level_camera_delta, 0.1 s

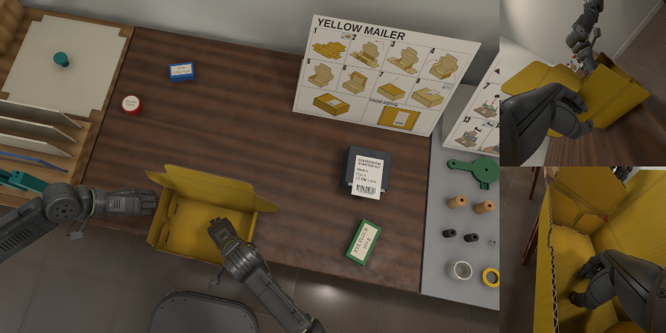R -85 1036 99, 0 100 0, -59 0 81, 32, tips 14 18 104, 18 61 104, 3 66 104, -10 67 102, -23 68 92. L -271 925 168, 25 94 22, -97 23 11, 18, tips 14 -28 103, 17 -55 104, 3 -61 104, -10 -69 102, -23 -70 92. Base. Camera 1830, 0 96 29, 100 0 0

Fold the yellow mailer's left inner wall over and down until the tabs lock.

R501511499500500499507t499496501i500504501m500501500r500500500l500500500 L524506498500508491527t499517502i500487501m500491501r500500500l500500500 B500500500
